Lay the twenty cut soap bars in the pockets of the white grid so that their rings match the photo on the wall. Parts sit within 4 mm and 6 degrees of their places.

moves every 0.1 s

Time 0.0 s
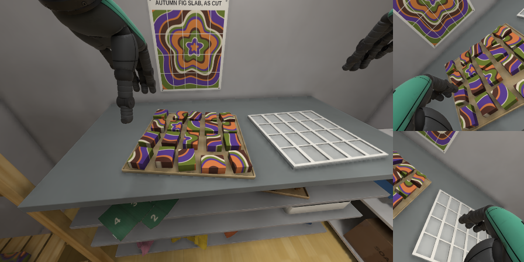C534 R578516317500600500500500600096t515488623i521606624m504606625r487607622l472604602e621520240 L474525308500600500498500400096t515512623i521394624m504394625r487393622l472396602e394506264 E501523

hold
E490497
E466489
E438481
E420475
E426477
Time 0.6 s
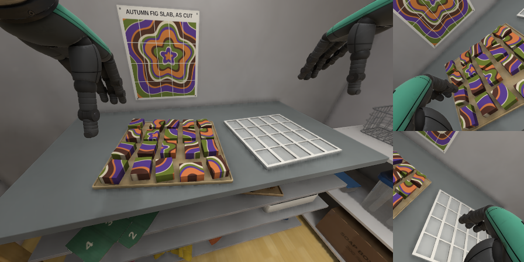C531 R560518330500600500482500598096t515488623i521606624m504606625r487607622l472604602e616522262 L459527302500600500517500401096t515512623i521394624m504394625r487393622l472396602e389508244 E490520

E450485
hold
hold
hold
hold
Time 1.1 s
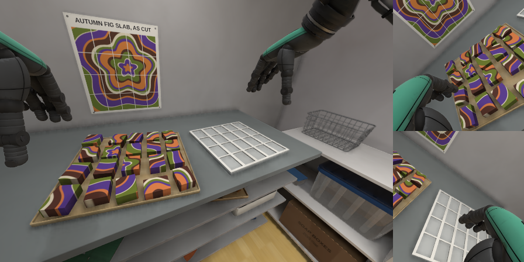C527 R541520339500600500465500594096t515488623i521606624m504606625r487607622l472604602e608524282 L447529294500600500533500406096t515512623i521394624m504394625r487393622l472396602e387509225 E480517

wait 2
B501499501
B505494504
B511485508
R501501502 B519474514
B526465519
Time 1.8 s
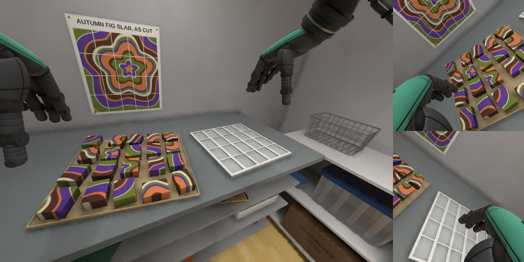C527 R541519339501600501465499594096t515488623i521606624m504606625r487607622l472604602e609524283 L447529294500600501533500406096t515512623i521394624m504394625r487393622l472396602e388509226 E480517

B532457524
B536451527
B540447530
B542446531
B542445531
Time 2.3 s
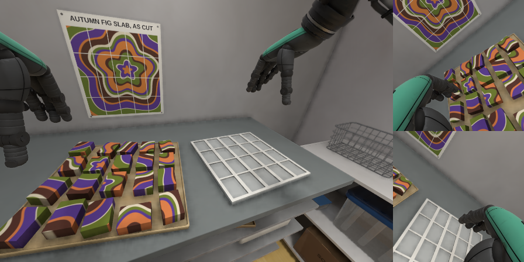C527 R541520339500600500465500594096t515488623i521606624m504606625r487607622l472604602e608524282 L447529294500600500533500406096t515512623i521394624m504394625r487393622l472396602e387509225 E480517

B541447530
B538450529
B534456525
B528462521
B521471516
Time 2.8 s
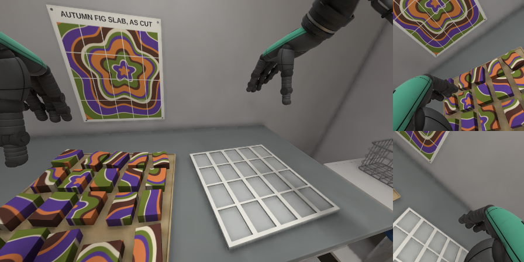C527 R541520339500600500465500594096t515488623i521606624m504606625r487607622l472604602e607523281 L447529294500600500533500406096t515512623i521394624m504394625r487393622l472396602e387509225 E480517

B514480512
B507491506
hold
hold
hold
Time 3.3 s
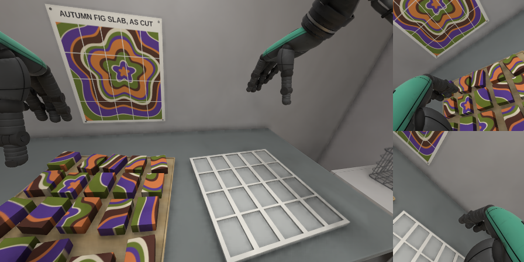C527 R541520339500600500465500594096t515488623i521606624m504606625r487607622l472604602e608524282 L447529294500600500533500406096t515512623i521394624m504394625r487393622l472396602e387509225 E480517

hold
hold
E505502
E520512
E537522
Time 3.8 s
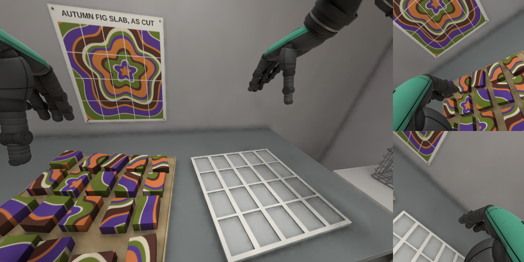C528 R544519338500600500467500594096t515488623i521606624m504606625r487607622l472604602e609523279 L448528295500600500532500405096t515512623i521394624m504394625r487393622l472396602e387509227 E481518

E544527
E534520
hold
hold
hold
